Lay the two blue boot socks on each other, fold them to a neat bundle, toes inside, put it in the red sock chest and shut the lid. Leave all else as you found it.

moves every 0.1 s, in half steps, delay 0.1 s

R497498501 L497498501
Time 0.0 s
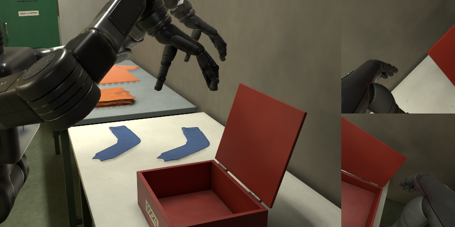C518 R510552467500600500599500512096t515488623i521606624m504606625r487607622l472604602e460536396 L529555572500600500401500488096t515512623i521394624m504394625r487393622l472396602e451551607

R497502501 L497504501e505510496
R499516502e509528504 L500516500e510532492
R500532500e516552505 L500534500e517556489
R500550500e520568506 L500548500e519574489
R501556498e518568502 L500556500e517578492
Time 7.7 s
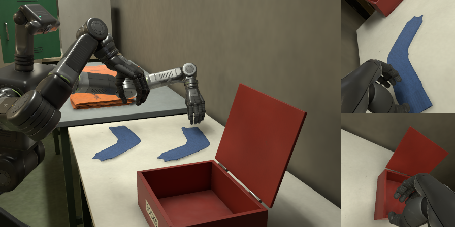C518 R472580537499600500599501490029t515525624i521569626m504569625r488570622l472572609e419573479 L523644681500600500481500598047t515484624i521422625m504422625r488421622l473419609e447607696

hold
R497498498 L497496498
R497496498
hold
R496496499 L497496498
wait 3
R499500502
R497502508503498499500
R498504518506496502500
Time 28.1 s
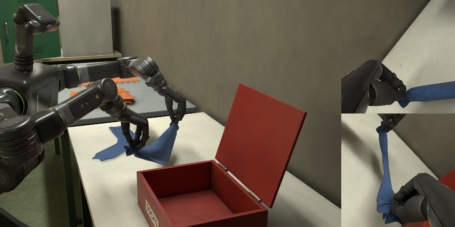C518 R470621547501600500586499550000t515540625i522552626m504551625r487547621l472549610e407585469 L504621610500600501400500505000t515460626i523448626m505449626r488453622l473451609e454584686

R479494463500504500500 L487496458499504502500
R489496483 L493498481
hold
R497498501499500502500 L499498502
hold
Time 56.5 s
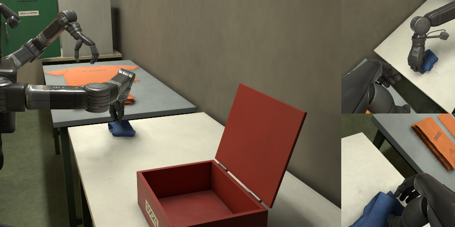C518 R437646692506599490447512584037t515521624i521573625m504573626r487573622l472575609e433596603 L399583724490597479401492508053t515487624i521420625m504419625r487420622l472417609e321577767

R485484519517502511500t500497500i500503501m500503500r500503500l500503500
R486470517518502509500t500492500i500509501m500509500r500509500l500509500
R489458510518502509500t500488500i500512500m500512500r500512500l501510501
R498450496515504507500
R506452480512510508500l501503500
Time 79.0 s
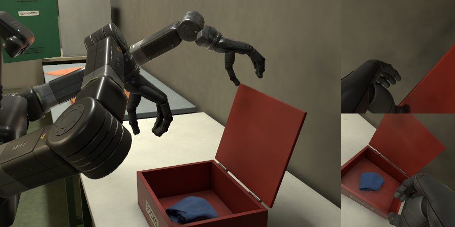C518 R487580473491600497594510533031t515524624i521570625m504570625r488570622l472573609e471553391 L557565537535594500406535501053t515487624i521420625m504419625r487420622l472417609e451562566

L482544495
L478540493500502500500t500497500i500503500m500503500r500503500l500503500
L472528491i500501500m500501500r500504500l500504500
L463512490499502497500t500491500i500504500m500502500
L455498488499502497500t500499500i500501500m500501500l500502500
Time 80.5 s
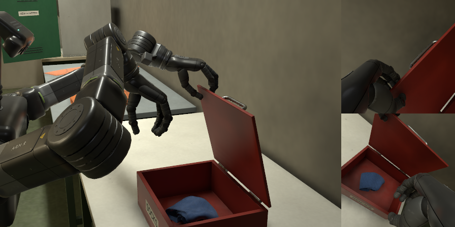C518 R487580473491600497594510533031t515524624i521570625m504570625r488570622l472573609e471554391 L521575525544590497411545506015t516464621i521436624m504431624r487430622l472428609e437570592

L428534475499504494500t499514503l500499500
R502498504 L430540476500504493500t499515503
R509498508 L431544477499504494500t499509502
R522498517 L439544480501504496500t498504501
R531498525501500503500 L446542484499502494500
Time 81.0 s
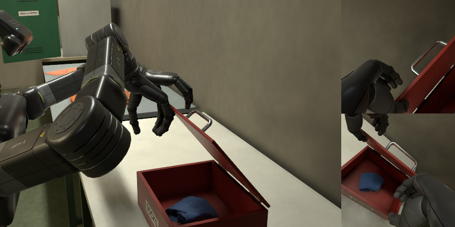C518 R488580474491600497594510533031t515524624i521570625m504570625r488570622l472573609e472554392 L504584519549587495413549509036t516482625i521431625m504430625r487430622l472427609e433574597

R540498531 L457538486501502496500t498497499
R545498534499502502500 L466532490499502497500t499496499
R545496534499502502500e511492538 L476522494t499494499
R545496534 L484512495e499500502
R545496534499500502500 L491504496500502500500t499494499
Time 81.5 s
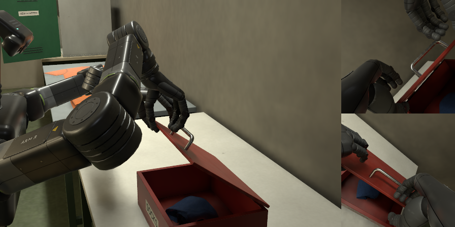C518 R499580481488599496594513532031t515524624i521570625m504570625r488570622l472573609e475553401 L496592516551586494415552509035t515480625i521431625m504430625r487430622l472427609e432578598

R545496534
R543498533501500503500 Lt500494499
R538498529 Lt500495500
R527498520 Lt500495500
R517498514500500500500
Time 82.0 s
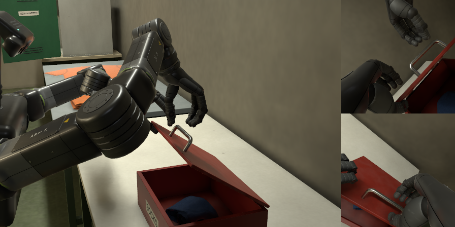C518 R509579489486599496594515532031t515524624i521570625m504570625r488570622l472573609e478553410 L495593516551586493415552510032t514477624i521431625m504430625r487430622l472427609e432578598

hold
R502498501 Lt500495499
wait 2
Lt501496499
hold
R498498496
hold
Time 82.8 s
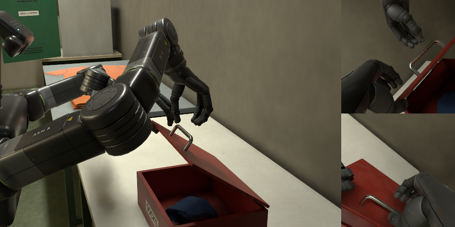C518 R511579491486599496594515532031t515524624i521570625m504570625r488570622l472573609e479553411 L495593516551586493415552510030t515476624i521431625m504430625r487430622l472427609e432578598

hold
hold
R498502499 Lt501497500
R498510499
R498522499
R498530499
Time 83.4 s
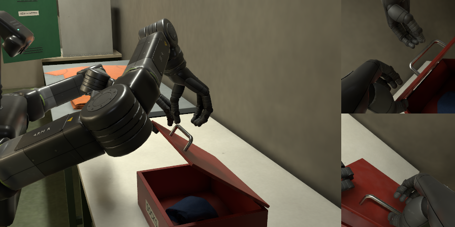C518 R511581490486599496594515532031t515524624i521570625m504570625r488570622l472573609e479554410 L495593516551585493415552510031t515476624i521431625m504430625r487430622l472427609e432578598

R499536497
R501534498498502499500
R500526500
R497518501
hold
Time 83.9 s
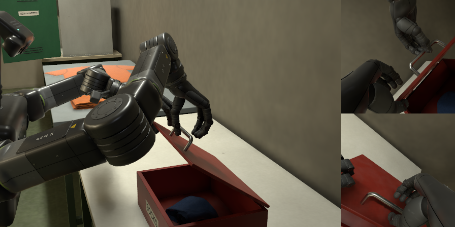C518 R511589490486599495594515531031t515524624i521570625m504570625r488570622l472573609e480558410 L495593516551586493415552510031t515476625i521431625m504430625r487430622l472427609e432578598

hold
hold
Rt500505500i500495500m500496500r500495500l500495500 Lt500497499
hold
Rt500505500i500495500m500496500r500495500l500495500
Rt500504500i500495500m500496500r500495500l500495500
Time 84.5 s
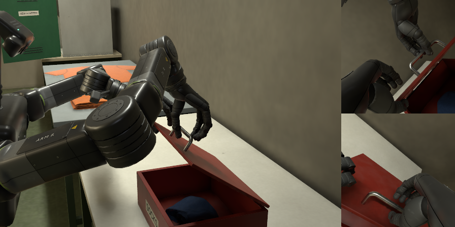C518 R511589490486599495594515531023t515528624i521565625m504567625r488566622l472568609e480558409 L495593516551586493415552510031t515476624i521431625m504430625r487430622l472427609e432578598

Rt500504500i500495500m500496500r500495500l500495500
Rt500504500i500495500m500496500r500495500l500495500 Lt499497500
Rt500504500i500495500m500496500r500495500l500495500
Rt500499500i500495500m500496500r500495500l500495500
Ri500494500m500496501r500495500l501494500
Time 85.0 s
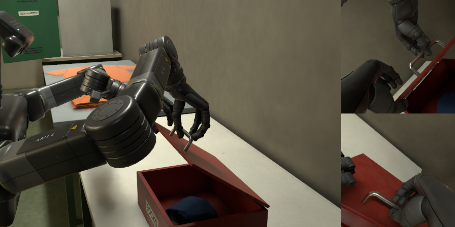C518 R511589490486599495594515531012t515532625i521558626m504561625r488558622l472560609e480558409 L495593516551585493415552510031t515476624i521431625m504430625r487430622l472427609e432578598

Ri500494500m500496501r500495500l501494500
Ri500495500m500495500r500495500l500495500
Rm500494500l500497500 Lt500498499
Rt500503499i500497499m500499499
Rt500511498i499495498m500498499r500498499
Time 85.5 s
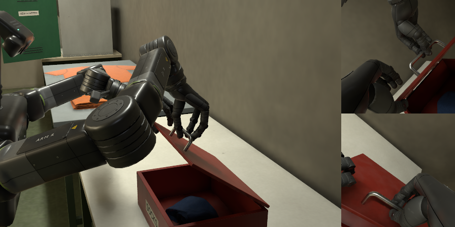C518 R511589490486599495594515531007t515531625i521551626m504553626r488552622l472553609e480558409 L495593516551586493415552510031t515476624i521431625m504430625r487430622l472427609e432578598

Rt501517496i499491497m500497498r500497499l500496500
Rt501519494i499490496m500496498
Rr501496498 Lt500498500
Ri499489495m500497499r501495498
Rl501499499
Rt502517494
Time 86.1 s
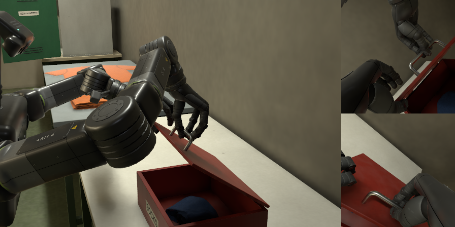C518 R511590490486599495594515531000t515535624i521549625m504550624r487551622l472549609e480558409 L495593516551586493415552510030t515476624i521431625m504430625r487430622l472427609e432578598

Ri499490496 Lt500498500
hold
Rl499500500 L493496503
L488494507t500499500
L481490514501500498500
R498498499500500500500 L473486523
L464484536
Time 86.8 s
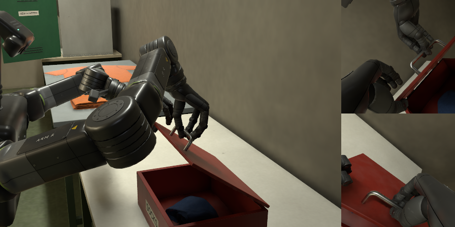C518 R511590490486599495594515531000t516535624i522549625m504550624r487551622l472549609e480558409 L493592518552585494415552510030t515475624i521431625m504430625r487430622l472427609e429578601

L462486551t500502500i500497500m500497500r500497500l500498500
R492504497 L461490568t500509500i500491500m500492500r500491500l500492500
R484512495501500498500 L463494579t500511500i500490500m500490500r500490500e401512550
R472526491502500497500e496506476 L468496582499498504500l500493500e396510547
R464538489503500495500 L474496581502498508500
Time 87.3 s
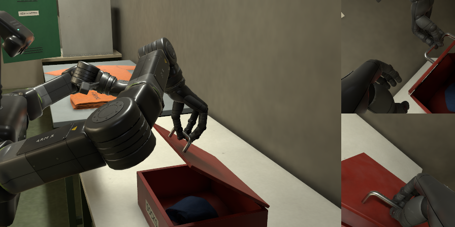C518 R509592490487599495594514532000t516534624i522549625m504550624r487551622l472549609e480559407 L484589533552585494415552510048t515484624i521422625m504422625r487421622l472420609e408580612

R461548487503500495500 L483496577501500513500
R461554487502500494500 L490500574502500516500
R463554488502500494500 L493500574502500518500
R467552488502500494500 L494500572502500518500
R470550490502500497500 L494498572502500518500
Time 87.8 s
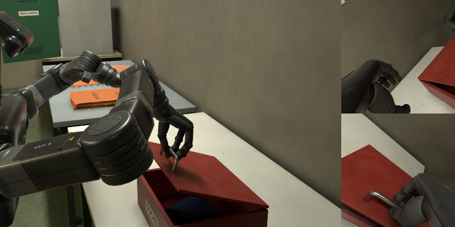C518 R501604487492600497594509532000t515535624i522548625m504550624r487550622l472549609e480564401 L481590552541591495410542511052t515486624i521420625m504420625r487420622l472417609e392582617

R475546491502500497500r501496498l501500500 L494498572502500518500
R478540493502500497500e501514491 L491498568502498518500
R483534494502500497500e500510493 L492498559502498516500
R486526496 L495498544501500513500
R488520497501500498500 L496498528502500508500
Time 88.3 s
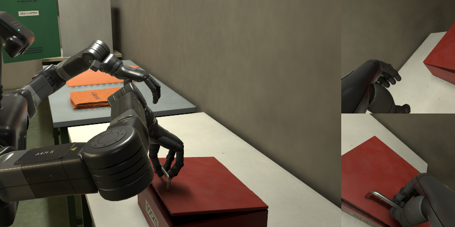C518 R497615485495600499595505532000t515535624i522549625m504550624r488551622l472549609e480568398 L480590569528596497405528511052t515486624i521420625m504420625r487420622l472417609e386583617

R491514496 L496498514
R492510497
R492506497500500500500
R492504497i497489495
R494504498501500498500
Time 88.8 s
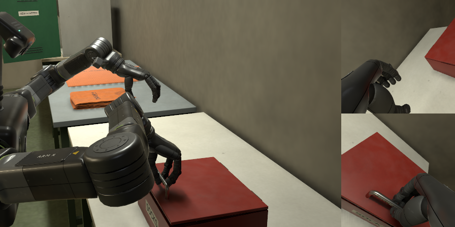C518 R496619485496600499594504532000t515536624i522549625m504550624r488551622l472549609e481570398 L479591572525597497404525511052t515486624i521420625m504420625r487420622l472417609e385583617

R494504498
R495502497
R495502497i501490496l501500500
R495504497
R495504497
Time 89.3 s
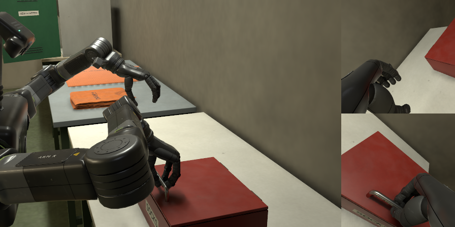C518 R495621485497600499594503533000t515536624i520549625m504550624r488551622l472549609e481571398 L479591572525597497404525511052t515486624i521420625m504420625r487420622l472417609e385583617

R497504498
R497506498
hold
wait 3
L499496497
L501496496
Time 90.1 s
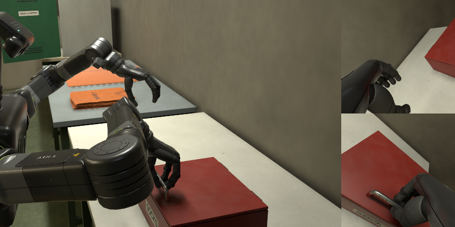C518 R495621485498600499594503533000t515536624i521549625m504549623r488550621l472550609e481571398 L479591572525597497404525511052t515486624i521420625m504420625r487420622l472417609e385583617

L501496496
hold
hold
R498498499500500500500
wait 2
Rt503515495
Rt503513496i499491497r500497499
Rt501505499i499496499r500499499
Rt499500500i499500500m500501500r500501500l500501500
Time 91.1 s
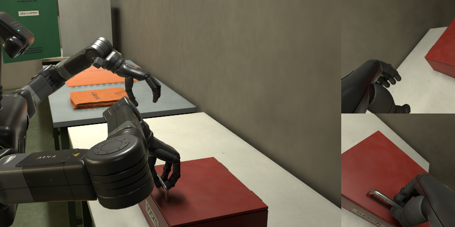C518 R495621485498600499594503533000t515535624i521549625m504549623r488550621l472550609e481571398 L480590571525597497404525511052t515486624i521420625m504420625r487420622l472417609e386583617

Rt500499500i500501500
Rt500499499i501504501m500503500r500502500l499502500
Rt500499499i500502499m500503500r500503500l500503500
Rt500496499i500506499m500506500r500505500l500506500
R498498496t500490501i500517500m500513502r500511500l500513500
Rt500485501i500518500m500515501r500515500l500517500
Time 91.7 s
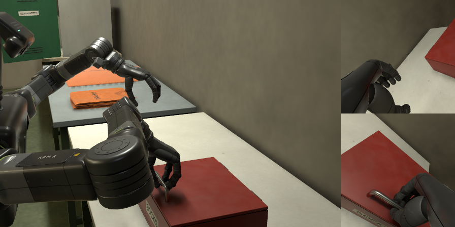C518 R495621485497600499594503533007t515531623i521553625m504554623r488555621l472556609e481571398 L479590571525597497404525511052t515486624i521420625m504420625r487420622l472417609e386583617

Rt500489501i500516501m500515502
Rt500495500i500508500r500511500l500511500
Rt500501500l501506500
Rm500502500
hold
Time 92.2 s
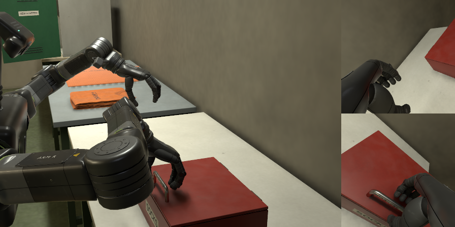C518 R495621485497600499594503533036t515521624i521572625m504572626r488573621l473575609e481571398 L479590571525597497404525511052t515486624i521420625m504420625r487420622l472417609e386583617

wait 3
R498496499
R497494498
R497484498
R498472499
R501460498
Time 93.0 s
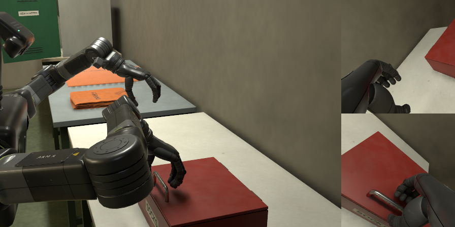C518 R495619485498600499594503533036t515521624i521572625m504572626r488573621l473575609e481570398 L479590571525597497404525511052t515486624i521420625m504420625r487420622l472417609e386583617

R501452498
R501440498
R501432498
R501422498e490464505
R499416497e486456507
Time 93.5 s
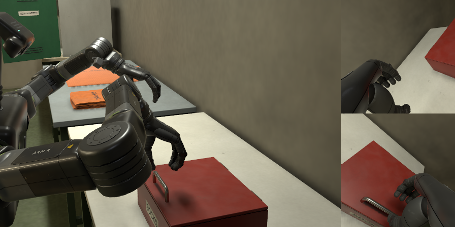C518 R496605485497600499594503533036t515521624i521572625m504572626r488573621l473575609e479564398 L479590571525597497404525511052t515486624i521420625m504420625r487420622l472417609e386583617

R499416497
R498420499502500501500
R501438498
R501456498
R499478497
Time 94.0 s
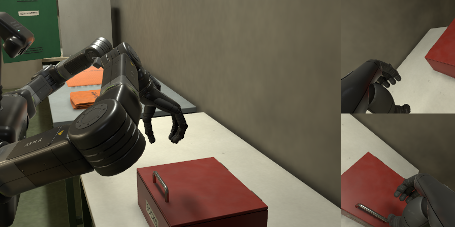C518 R496588485497600499594503533036t515521624i521572625m504572626r488573621l473575609e476557400 L479590571525597497404525511052t515486624i521420625m504420625r487420622l472417609e386583617

hold
hold
hold
hold
hold
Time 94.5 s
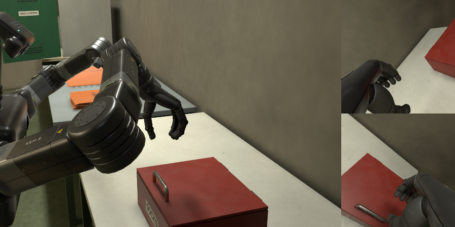C518 R496587485497600499594503533036t515521624i521572625m504572626r488573621l473575609e476556400 L480590571525597497404525511052t515486624i521420625m504420625r487420622l472417609e386583617

hold
R498498496
hold
hold
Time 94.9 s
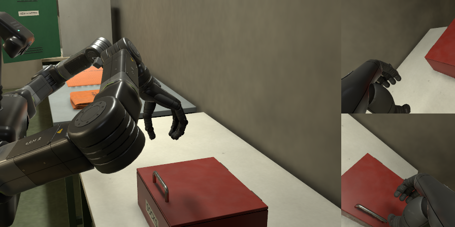C518 R496587485497600499594503533036t515521624i521572625m504572626r488573621l473575609e476556400 L480590571525597497404525511052t515486624i521420625m504420625r487420622l472417609e386583617

hold
R499498497
hold
hold
hold
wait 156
done
